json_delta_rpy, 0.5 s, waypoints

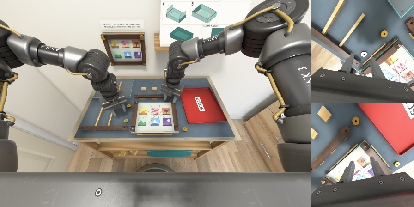R 525 -87 112, 1 0 -100, -47 -88 0, 46. L 440 202 112, 0 0 -100, 49 -87 0, 46. Base. Head 0 53. Camera 124 1 597, 61 0 -79, 0 -100 0

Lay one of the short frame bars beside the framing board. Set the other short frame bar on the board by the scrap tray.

{"right": {"position": {"x": -51.2, "y": -30.4, "z": -38.5}, "rotation": {"roll": 0.2, "pitch": 0.2, "yaw": 28.1}}, "left": {"position": {"x": 32.6, "y": -75.5, "z": -38.0}, "rotation": {"roll": 0.0, "pitch": -0.1, "yaw": -28.8}}, "base": {"forward": 0.3, "left": 0.0, "turn_left": 0.0}, "head": {"pan": -0.2, "tilt": 0.0}}
